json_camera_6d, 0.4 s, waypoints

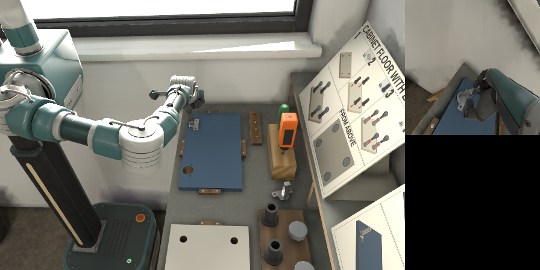R -39 -77 1195, 17 71 69, 2 -70 71, 20, tips 17 22 107, 17 71 108, 6 43 74, -10 40 66, -21 39 59. Base. Camera 851, -6 -71 -70
{"arm": {"position": [-0.039, -0.077, 1.195], "rotation": [-0.986, 0.102, 0.134, 0.025, -0.699, 0.715], "gripper": 0.020, "thumb": [0.017, 0.022, 0.107], "index": [0.017, 0.071, 0.108], "middle": [0.006, 0.043, 0.074], "ring": [-0.010, 0.040, 0.066], "little": [-0.021, 0.039, 0.059]}, "base": [0.000, 0.000, 0.000]}

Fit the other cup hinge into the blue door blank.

{"arm": {"position": [-0.035, -0.095, 1.170], "rotation": [-0.987, 0.095, 0.126, 0.024, -0.699, 0.715], "gripper": 0.016, "thumb": [0.017, 0.025, 0.106], "index": [0.017, 0.068, 0.107], "middle": [0.006, 0.043, 0.073], "ring": [-0.010, 0.040, 0.066], "little": [-0.021, 0.039, 0.059]}, "base": [0.000, 0.000, 0.000]}
